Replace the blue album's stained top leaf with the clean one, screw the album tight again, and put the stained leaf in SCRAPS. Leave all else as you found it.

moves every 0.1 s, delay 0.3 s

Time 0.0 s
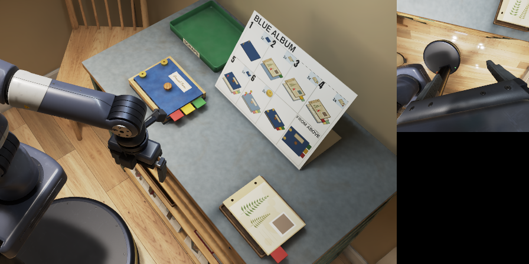C557 R468734375499600500591501459110e389651389

hold
B502496497
B508485490
B515470482
B520459476
B523454472
B522455472
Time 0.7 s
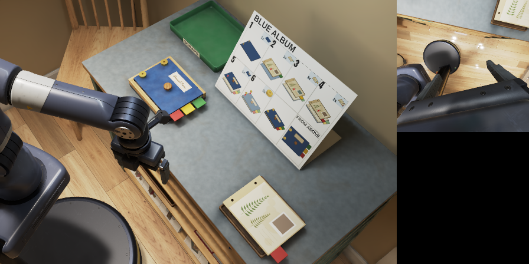C557 R472733373500600500591500458110e392651388

B519461476
B514472483
B507486491
hold
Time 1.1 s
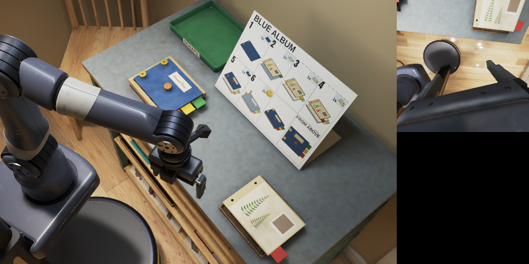C557 R494734365499600500587501450110e414651387

hold
hold
hold
R497502510500502500460
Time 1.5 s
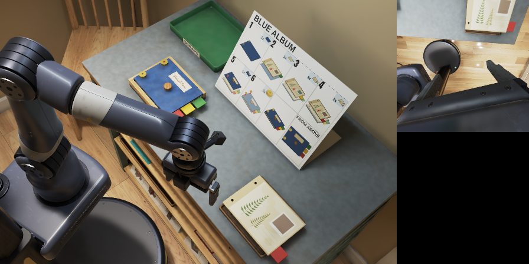C557 R499734362499600500586501448110e422651385

R493505520500504500460
R489508531500506500460
R487511538500510500460
R485513545500514500460
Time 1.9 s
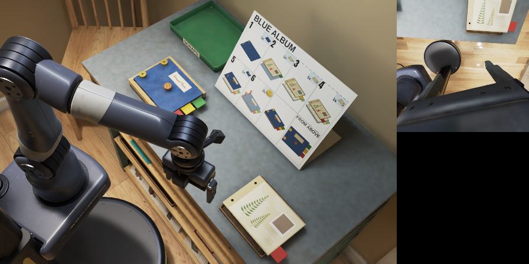C557 R498734365499600500585501447099e422651386

R484514549500517500460
R483515551501521500468
R482515552501525500500
R483515552501529500500
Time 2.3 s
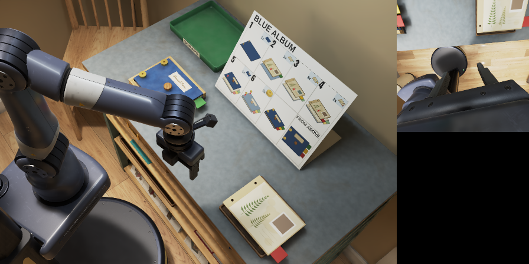C557 R492740382499600499574500433063e416650389

R483515552501532500500
R483515551501535500500
R483515552501539500500
R483515552501541500500
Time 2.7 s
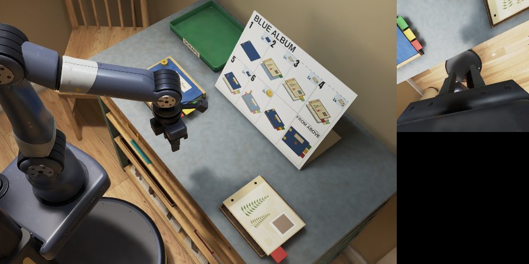C557 R485746404499600499543500410036e411649392

R483515552501542500500
R483515552501541500500
R483516552502541500500
R483515552502541500500
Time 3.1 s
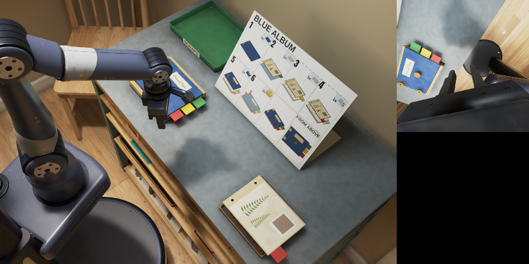C557 R477753426500600499486499401036e412649395

R483515552501541500500
R483515552501538501500
R483515552501535501500
R483515552501530500500
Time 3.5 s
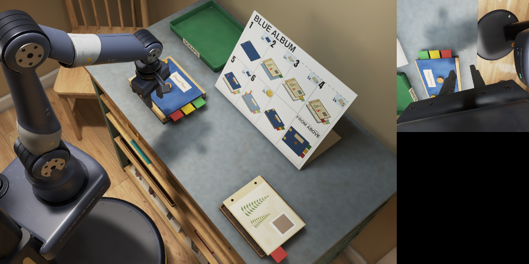C557 R469760448500600499432500427036e417650403

R483515552501527500500
R484515550501523500500
R485515547501520500500
R488516538501516500500
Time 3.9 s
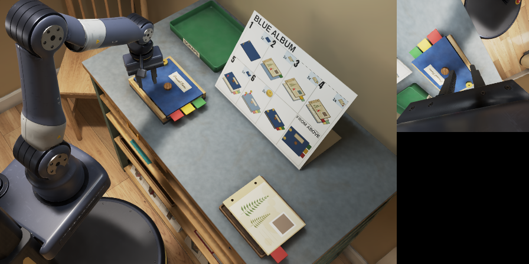C557 R461766470500600499405500468036e422654416

R492518527501512500500
R496518515501508500500
R498516506501504500500
R500509501501502500500
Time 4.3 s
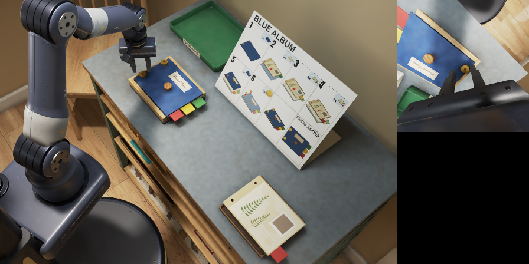C557 R455773488500600499400500495036e424660430

hold
hold
hold
hold
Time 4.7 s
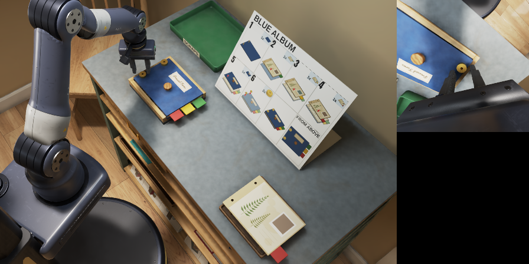C557 R454779491500600500400500502036e425663436

hold
R500499498
hold
hold
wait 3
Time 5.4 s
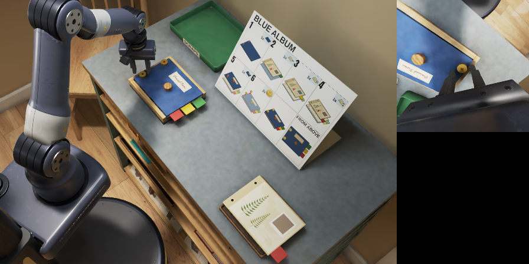C557 R454779491500600500400500502036e425663435

hold
R500505499500500500497
R501510498
R501511498
R501509498
hold
R500501499
hold
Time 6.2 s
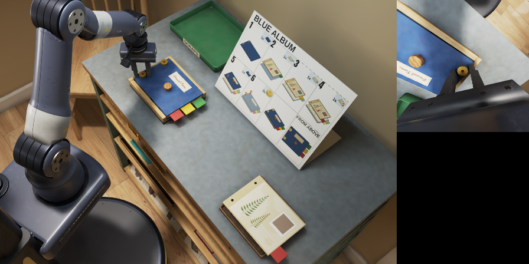C557 R455782491500600500400500502033e427664437

R500499499501500500480
R500499499
hold
hold
